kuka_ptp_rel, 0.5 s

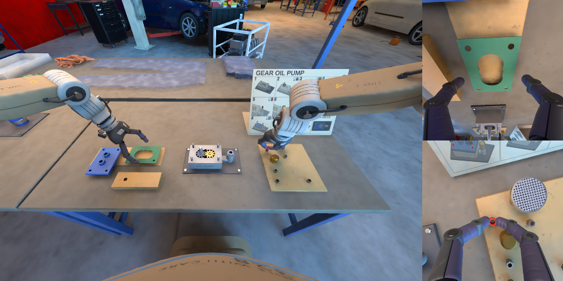R joints 109 23 -124 99 -60 -11 -89, 490 -246 46, 35 -10 -93, -29 -96 -1, 7, tips 0 -12 145, 0 12 146. L joints 99 40 -111 72 -63 27 -55, 473 298 45, 0 -35 -94, 100 -1 0, 98, tips 0 58 146, 0 -57 147. Torso joints 430. Base. Head 0 48. Camera 108 1 517, 66 0 -75, 0 -100 0

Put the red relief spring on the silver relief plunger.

R: PTP_REL {A1 6.11, A2 -9.22, A3 7.36, A4 2.22, A5 -7.70, A6 7.17, A7 8.01}
R: GRIP(0.0)
L: PTP_REL {A1 -0.01, A2 -0.05, A3 -0.02, A4 -0.08, A5 0.00, A6 0.04, A7 -0.02}
L: GRIP(98.7)
